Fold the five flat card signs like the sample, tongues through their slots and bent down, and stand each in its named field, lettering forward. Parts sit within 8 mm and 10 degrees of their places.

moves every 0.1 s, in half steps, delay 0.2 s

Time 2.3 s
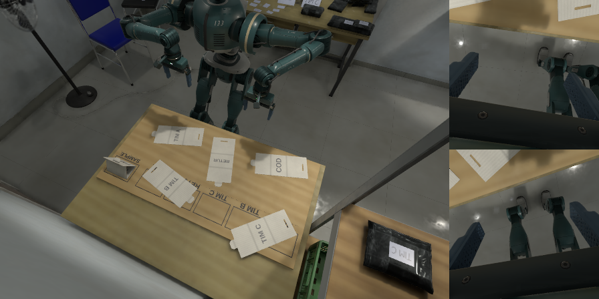C558 R443690463501600500414500550110e389653512 L535706426500600499413500550110e596646470

hold
R500494500 L500494500
R500480500e500482500 L500480500e500482500
R500464500e500464500 L500464500e500464500
R500456500e500454500 L500456500e500454500
R500458500e500456500 L500458500e500456500
R500468500e500466500 L500468500e500464500
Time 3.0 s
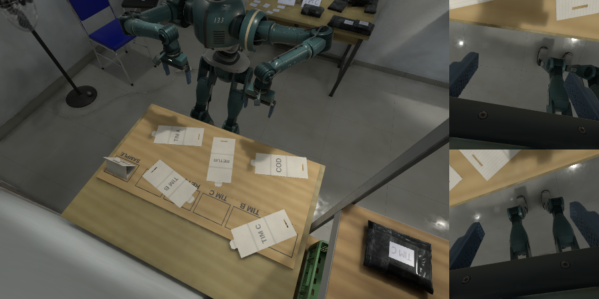C558 R443685463501600500413500550110e389649512 L535700426500600499413500550110e596642470

R500484500e498482500 L500484500e500480500
hold
hold
hold
hold
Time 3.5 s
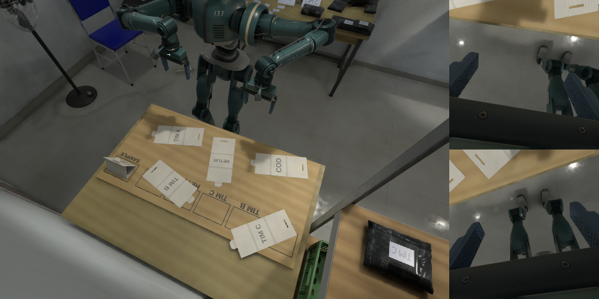C558 R443680463501600500414500550110e389642512 L535695426500600499413500550110e596634470

R496504502508512494494e494494506 L496502500498500502494
R490512504516526486500e488494510 L490508500494500506500
R484518506527548475500e480516513 L482516500488500510500
R480524511541566467500e474536517 L476520503484498512500
R478526511549576461500 L470522503484498514500
R478522509553578461500 L468522501484498514500
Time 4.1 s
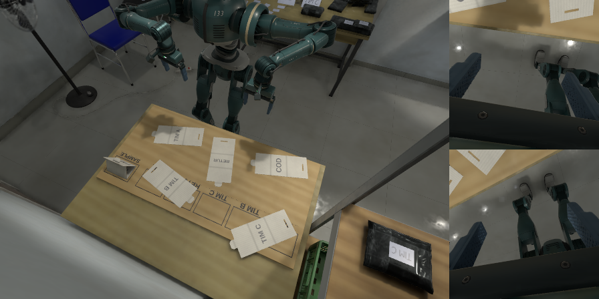C558 R441682464512599510425502566104e387643514 L533697426496600495414499550104e597638471

R478518507555578461500 L468522501484498512500
R478516505557578460500 L468522503484498512500
R478514501561576460500 L468522503484498512500
R478512499563574460500 L468522501484498514500
R476512499565572458500 L468524501484498514500
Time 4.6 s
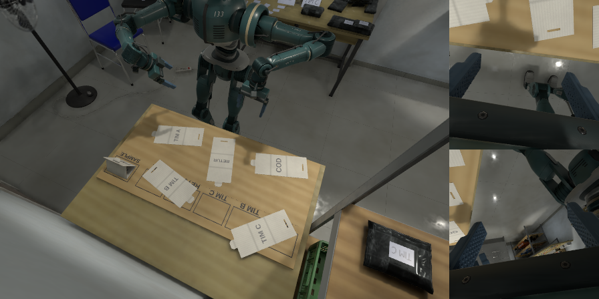C558 R435687466561574528485477596104e378657521 L525703427484597480413496549104e600649472

R474512497565570456500 L468522503486500514500
R474512497567566452500 L468520503486500514500
R474510497569562448500 L468522503488500516500e500528506
R472512495567560446500 L468522501488500516500
R470514495565558444500 L468522501488502516500e500544510
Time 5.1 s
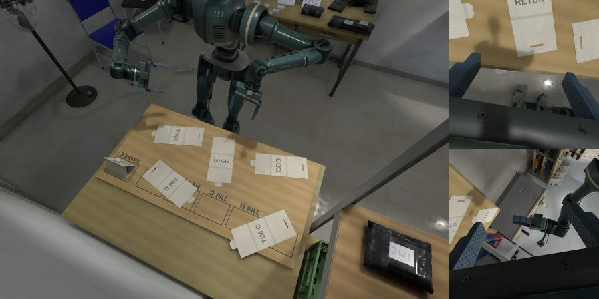C558 R428690466596529506519424562104e370673537 L516709427472590467413491549104e601659473

R470516495565556442500 L466520503490504516500e496572514
R470516493563554442500 L466520503490504516500
R468518489561554442500 L468522503490504512500
R464524489559556442500 L470522503490504508500
R460530489561556444500 L470520505488506504500
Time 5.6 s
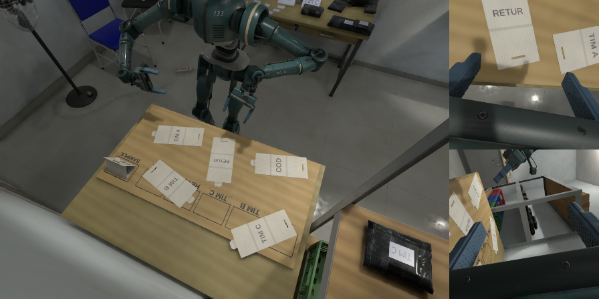C558 R420694464590488458488401502104e366685559 L507714428459582460416483552104e601672476

R458532489561554446500 L470522505488508502500
R454538493563554448500 L470522505488508502500
R450542499565554450500 L470522505488508500500
R452544507561550454500 L470518507488508498500
R454548515557546458500 L472516507488508498500
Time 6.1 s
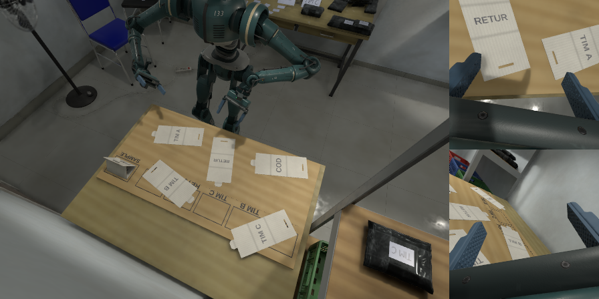C558 R410702462549489413434430472104e368690580 L499720429453575454420485558104e597684477

R457552527555546461500 L472518507488508500500
R455556539555548463500e575574540 L470520507488510500500
R457560551551548465500 L468518507486512500500
R463560555547546469500 L468518507486512502500
R474560559541542475500 L470518507486514504500
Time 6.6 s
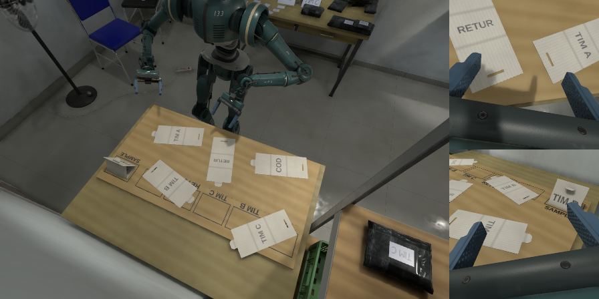C558 R399715468511528405404477482104e383706594 L491726431449570450425492566104e591695479

R481554557534536481500 L472518509488514504500
R489542544526528487500 L478514509490512502500
R493528530518520494500 L484510506492508502500
R496514516508510498500 L490506502496506502500
hold
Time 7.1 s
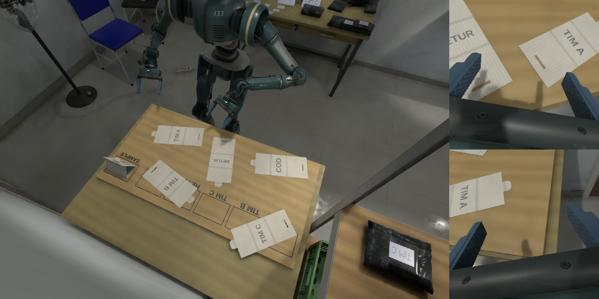C558 R393729483489558420401499513104e394713600 L484730433441563449434499575104e588701481

L500500500
hold
hold
E487504
E461511
E429520
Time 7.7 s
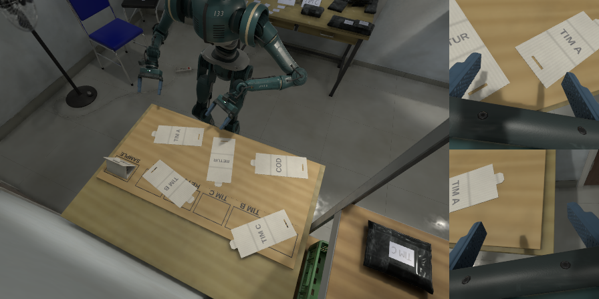C558 R393731485486561422401500517104e395714600 L482731433440561449436500577104e588701482

E407526
E406526
E427521
hold
hold
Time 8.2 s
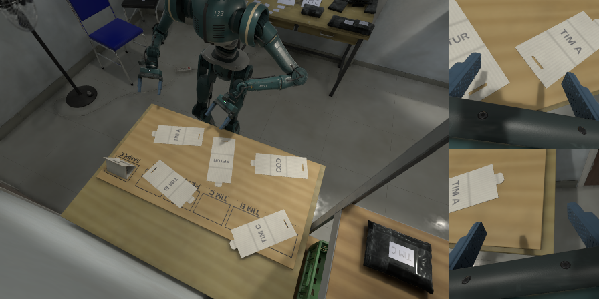C558 R393731485486561422401499517104e395714600 L482731433440561449436500577104e588701481

hold
hold
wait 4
B502502502
B504506505
B506509508
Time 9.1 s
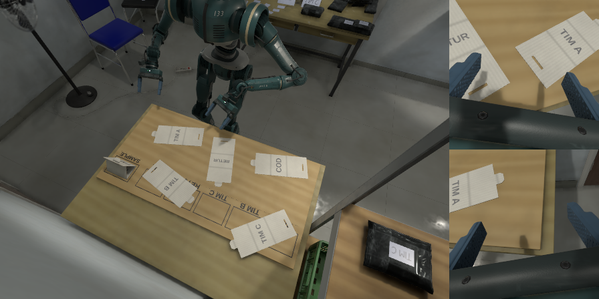C558 R393731485486561422401499517104e395714600 L482731433440561449436500577104e588701481

B508512511
B511514514
B513517516
B514519518
B516522520
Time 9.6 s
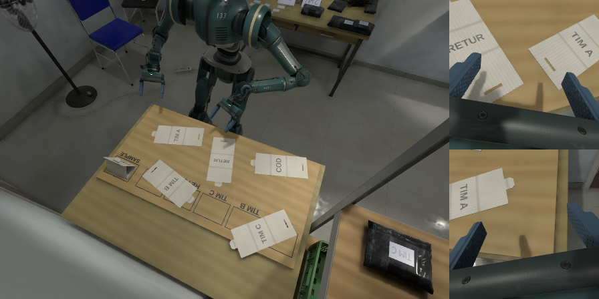C558 R398731476489561422401500514104e396714592 L489731427441561447433500574104e593701479

B517524523
B519527525
B521529528
B522531529
B523533531
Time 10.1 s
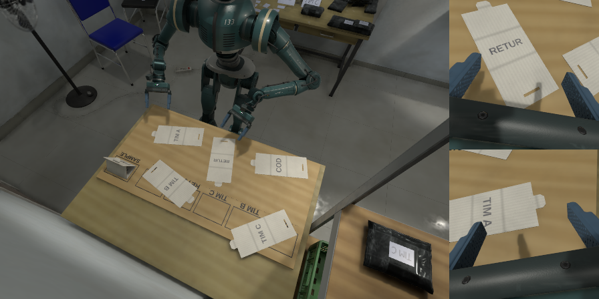C558 R410731455495561421400500506104e400714570 L505731414446561443428500569104e605701474

B524535532
B526536534
B527538535
B527539536
B527540537
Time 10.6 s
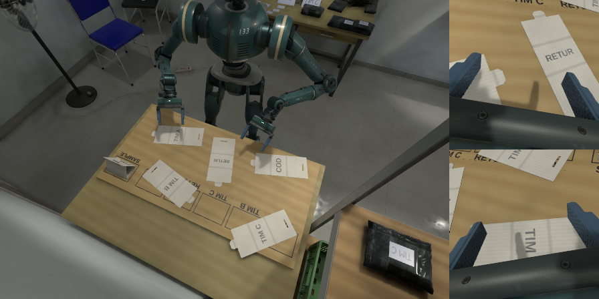C558 R433731427504561421400499494104e409714540 L532731397453561437420500560104e624701468

B528540538
B529541539
B529542539
B529542539
B529542538
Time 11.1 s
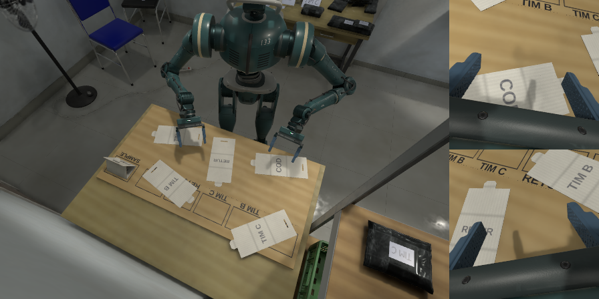C558 R463731396515561422402500481104e424714505 L565731380462561431412500548104e646701464

B529541538
B529541538
B528540538
B527539536
B526538535
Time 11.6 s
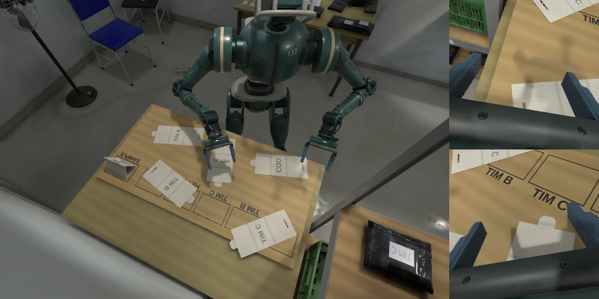C558 R498731370526561425406499467104e444714472 L602731369472562426406500535104e670701463

B526536534
B525535533
B524533531
B522532529
B521530528
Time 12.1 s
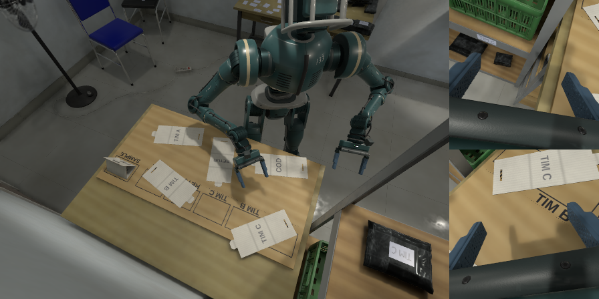C558 R533731350535561429411499455104e466714444 L636731363482562423403500523104e692701465

B519527526
B518525523
B516522521
B514520519
B512517517
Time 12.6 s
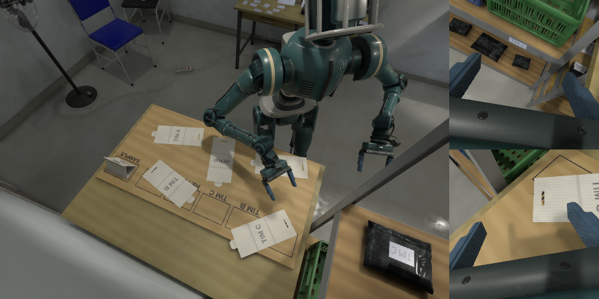C558 R562731338542561433416499446104e486714426 L663731361490561422401500513104e708701468

B511514513
B509512511
B507509508
B504506506
hold
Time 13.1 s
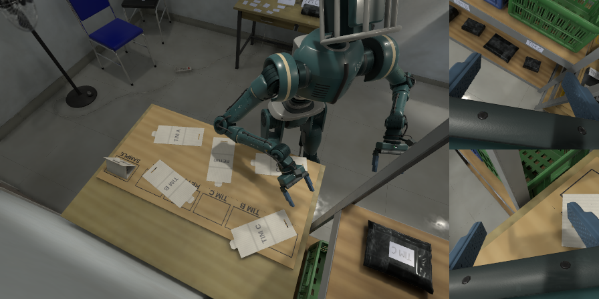C558 R579731333546561436419499441104e498714416 L678731361494562421400500507104e717701471

hold
hold
hold
hold
R484504491503494509500 L501496502508500509466
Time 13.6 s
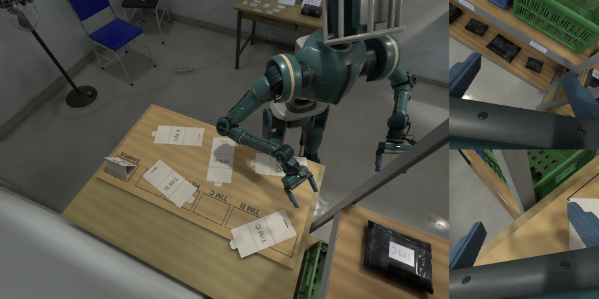C558 R582731332547561436420500440104e500714414 L681731362495561421400500506104e719701472

R464508481509488519500 L505492504516500522500
R437512466515480534500 L509486505529500536500
R413514455519472546500 L512480508538498547500
R395514447520464550500e462414426 L514470510539496552500
R388514443520460550500e479430439 L514466510536496555500
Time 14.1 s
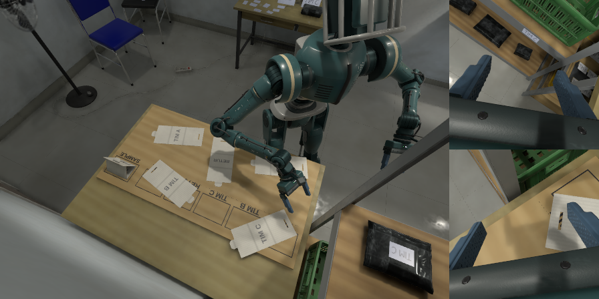C558 R572733327541574446428490432104e494706406 L682729363483571431402480504075e723695469

R388514443518458543500e492448451 L512462508526494558500
R387512440515456538500e500464458 L511460504518494564500e501494511
R388512443513456533500 L510456503506496575500e488520519
R392510442510456530500 L510452503496498587500e473548521
R393512440508454528500 L510450501490502595500e455576509
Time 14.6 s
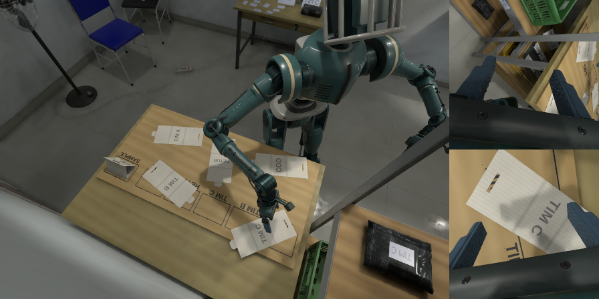C558 R542736312522594472464481408104e488689390 L686719365447567448426433490070e728687467

R391512439509452524500 L510450501487504596500
R396516443512452522500 L508462500487506576500
R406522450514452523500 L506476502491504550500
R431532464514456521500 L501488502494502525500
R456542478514462517500 L499496502
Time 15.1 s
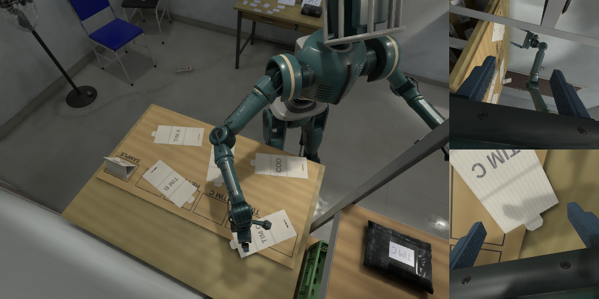C558 R513739297510599489509489401104e495686378 L689707365415507447493400499070e718703468

R478540489509474513500
R493532496503486509500
R498518499501494504500
hold
hold
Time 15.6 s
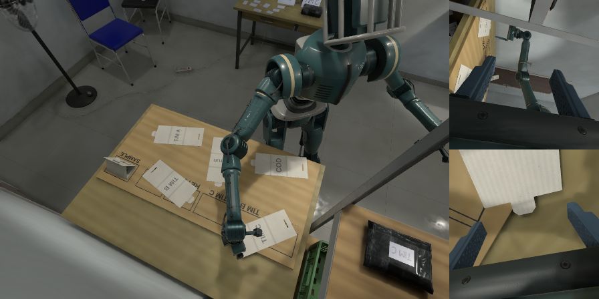C558 R505747293501600500534500406104e506685368 L689706365415500447500400500070e715707467

hold
R500510500499500502460
R498520499501500502460
R498532499501500504460
R499536498501500504460
R498534499501500504461
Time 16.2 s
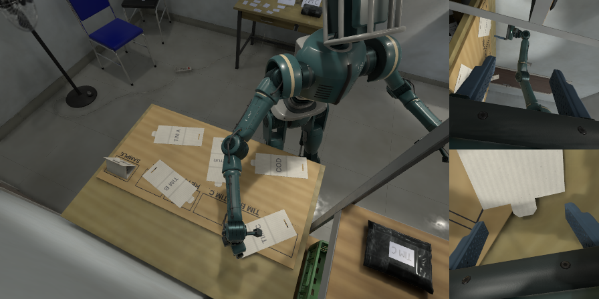C558 R504750293500600500534500406094e507686367 L689706365415500447500400500070e715707467

R500526500499500502500
R502520501
R502514501
R506508502
R510508503
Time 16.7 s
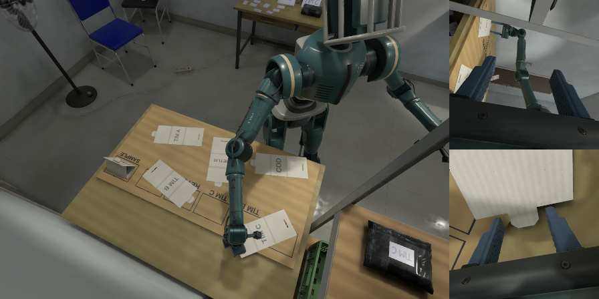C558 R504758293497600500534501406049e511688366 L689706365415500447500400500070e715707467

R508510502
R506510502501500498487
hold
hold
hold
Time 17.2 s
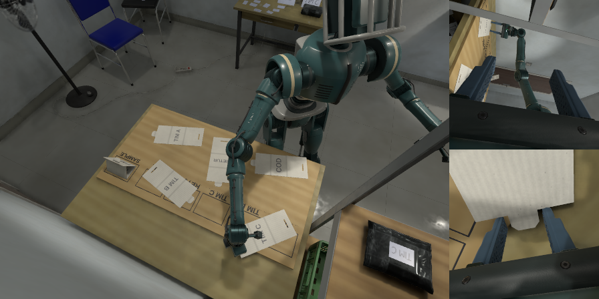C558 R505758293497600501534502406043e511688366 L689706366415500447500400500070e715707467

hold
hold
R502494499
R502476499
R498444499
R498418499
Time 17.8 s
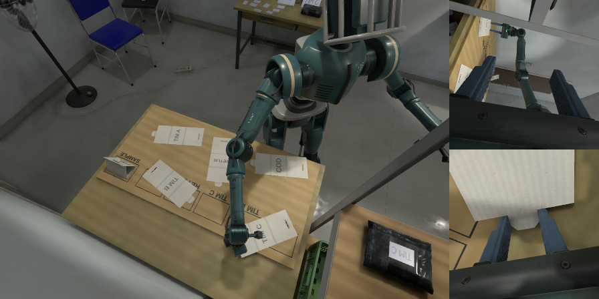C558 R505758293497600501535502406036e511688366 L689706365415500447500400500070e715707467

R501404498
R501400498
R500404500
R500410500
R500432500
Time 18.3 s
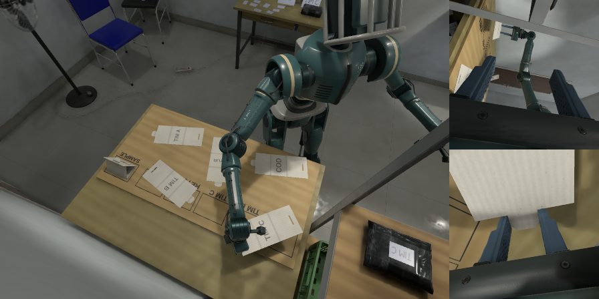C558 R505737293497600500534501406036e504682368 L689706365415500447500400500070e715707467

R498454499
R500480500500500500500
R500494500
hold
hold
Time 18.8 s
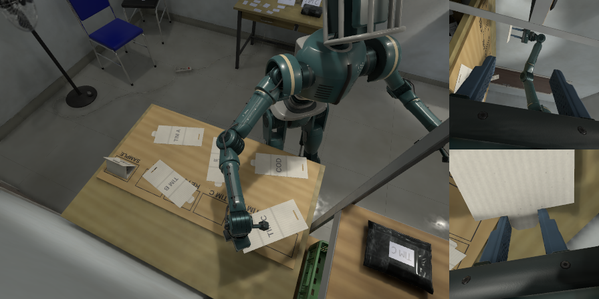C558 R505721293497600500534501406036e502677367 L689706365415500447500400500070e715707467

B499499497
B498496489
B497491477
B495487465
B493483453
B491479443
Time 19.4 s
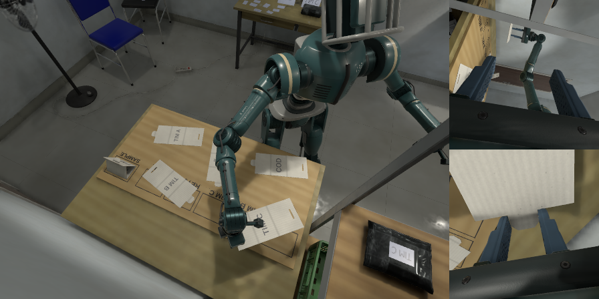C558 R499721297497600500531501405036e497677370 L685706363413500450500400500070e714707464

B490476435
B488474429
B488472424
B487471421
B487472422
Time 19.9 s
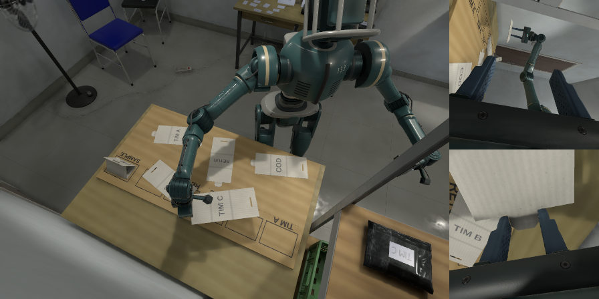C558 R455721324497600501510501401036e470677396 L651706349405500470500400500070e701707441

B487473424
B488473426
B489475431
B491478439
B492481448
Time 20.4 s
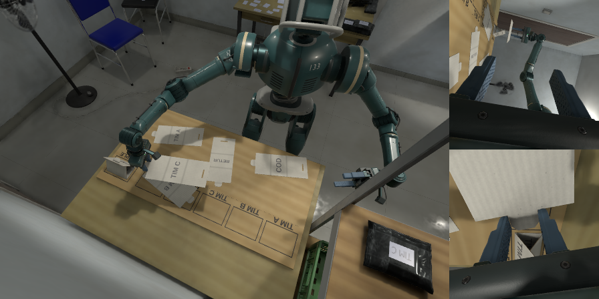C558 R408721374498600502482501402036e443677439 L603706342400500498500400500070e677707416

B494485459
B495489470
B497493482
hold
hold
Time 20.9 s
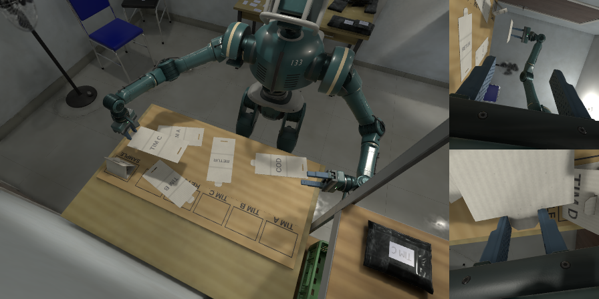C558 R387721411498600502464501407036e433677469 L573706345401500516500400500070e660707404

hold
hold
hold
R516496493500494500500
R537492481500486500500
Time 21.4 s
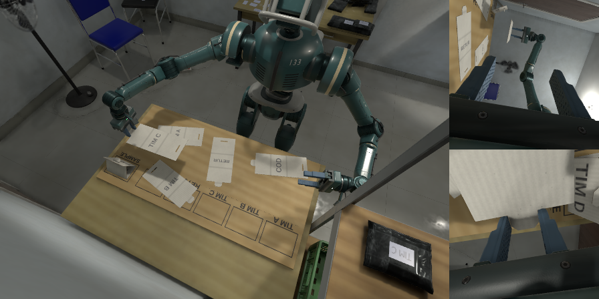C558 R386721413498600502463501407036e433677470 L571706345401500517500400500070e658707404

R566486466500476500500
R591482454499468498500
R607478446499464498500
R612476442499460498500
R617478440499458498500e506498469
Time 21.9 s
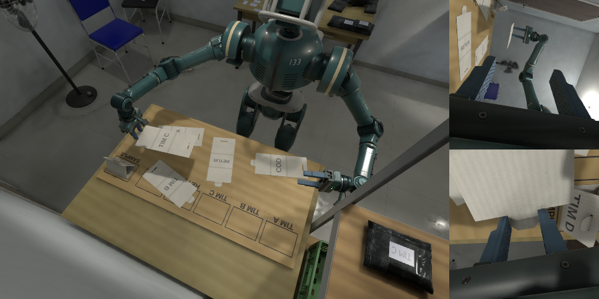C558 R399719407498600502479501402036e433679471 L571706345401500517500400500070e658707404

R617480440499458498500e503484463
R616486442499458498500e507486457
R617492440499458498500e510482449
R617500440499460498500e517490442
R618502441499460498500e527502435
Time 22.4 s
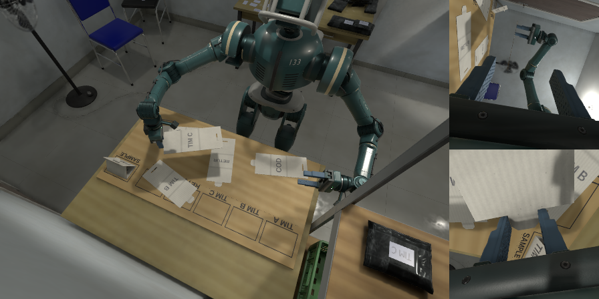C558 R429714391498600501517501401036e435678462 L571706345401500517500400500070e658707404

R618506441499458498500e531498433
R616506442498458501500e536492429 L497502503
R617506440498458501500e545498426 L483508515500504500500
R618508441500458500500e555502424 L464516527500510500500
R618508441499458498500 L442524546500516500500
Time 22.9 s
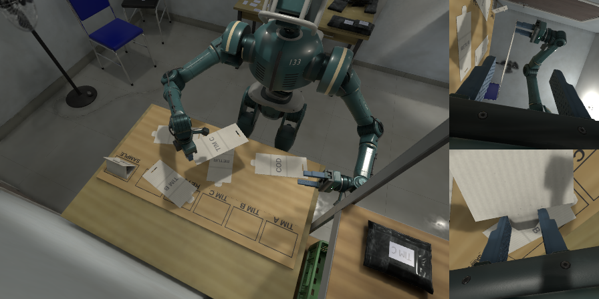C558 R460715375498600500553501415036e442676445 L571706345401500517500400500070e658707404

R616506442497458499500 L423534562500520500500
R615506443498460501500 L410538572498522501500
R611506445498462501500 L406538574498522501500
R591506454498468501500 L406532569500520500500
R565504468498476501500 L408522562500514500500
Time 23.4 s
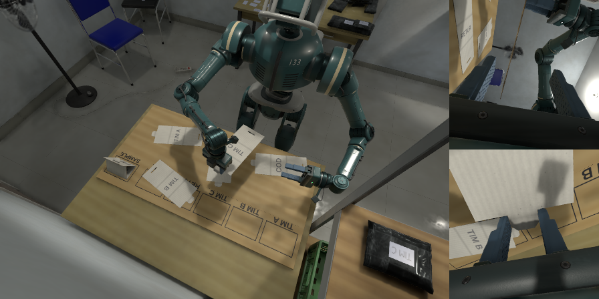C558 R491717359499600499581500441036e459676425 L554714359405500532500400500070e650713403

R536502483500486500500 L412510553499508498500e455518494
R515502493 L423498542499504498460e464512493
L444492528500500500460
L465494516500500500462
L484494508
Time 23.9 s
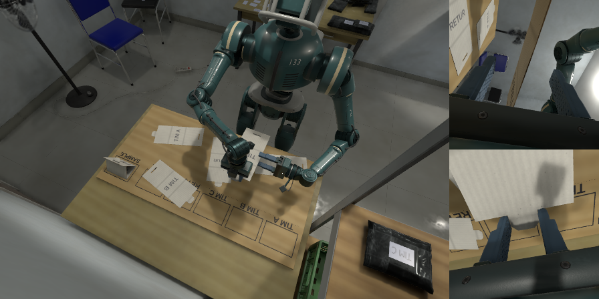C558 R506718351498600498590501457036e471674416 L531718374410500543500400501066e637719402

hold
hold
hold
hold
hold
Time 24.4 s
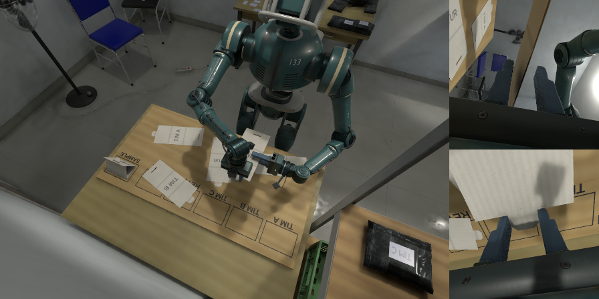C558 R506718351499600498590500457036e471674416 L526717377410500543500400501028e634720401

hold
L500500500500500500472
hold
hold
hold
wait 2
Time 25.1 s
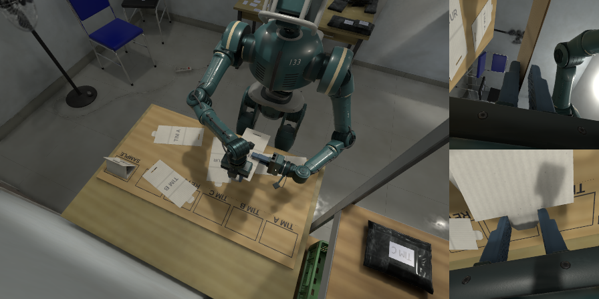C558 R506718351499600498590500457036e471674416 L526717377410500543500400501008e634720401

R500500500500500500512
hold
hold
hold
R500498500499500498540
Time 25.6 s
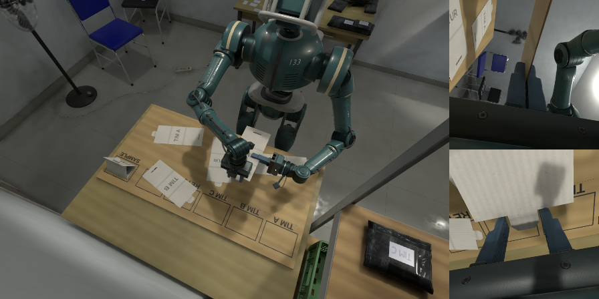C558 R506718351499600498590500457046e471674416 L526717377410500543500400501001e634720401

R496488500500502496540
R488478503502506490540 L499500498
R473468517509518476540 L497498495
R457466535518532457536 L497494493
R439474554524546438500 L493488490
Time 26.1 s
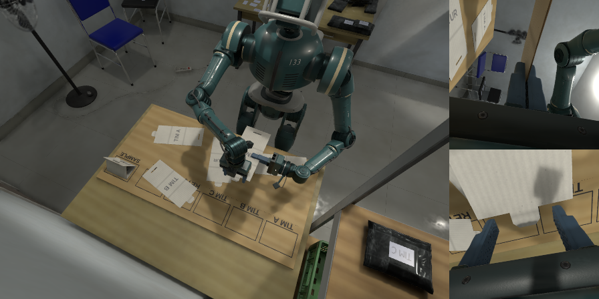C558 R505715351502600498590497455074e470674417 L526717377410500543500400501001e634720401

R432484568528554426500 L492486486
R438498575530556420500 L490484483
R453510574531558418500e443576612 L492484482
R479526569531558420500 L492484482
R501538564531558420500 L492484484
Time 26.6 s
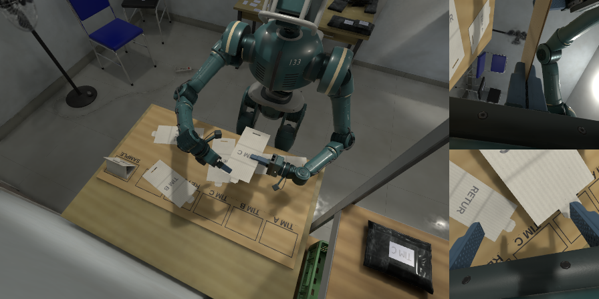C558 R491710366557582505553468421110e453685435 L524714373410500543500400501001e632720398

R525534546531558418500 L492484484
R545522521530556420500 L492484482
R565502492526550431500 L492484482
R578488469522542442500e555558543 L492484484502500499500
R576478459514526463500e544538509 L494488487
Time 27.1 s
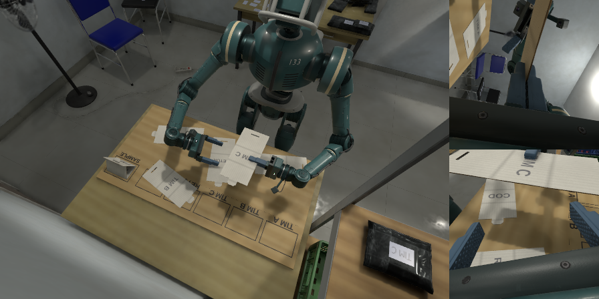C558 R493716379594525477482480404110e452708466 L522710369410500543500400501001e629718394

R567472463507512481500e531520486 L495490489
R544464476501504493500e514506483
R525458487499502498500e499496487
R511454499 L500500500
R508448507 L498504501
